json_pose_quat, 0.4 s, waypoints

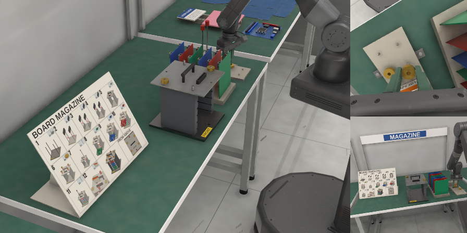R 513 63 863, 0 0 -100, 10 100 0, 27. Base. Camera -606 1737 1906, 54 -63 -55, -76 -65 0
{"arm": {"position": [0.513, 0.063, 0.863], "rotation": [0.001, 0.050, 0.999, 0.001], "gripper": 0.027}, "base": [0.000, 0.000, 0.000]}

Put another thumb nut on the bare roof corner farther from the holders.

{"arm": {"position": [0.496, 0.101, 0.987], "rotation": [0.002, -0.154, 0.988, 0.002], "gripper": 0.023}}
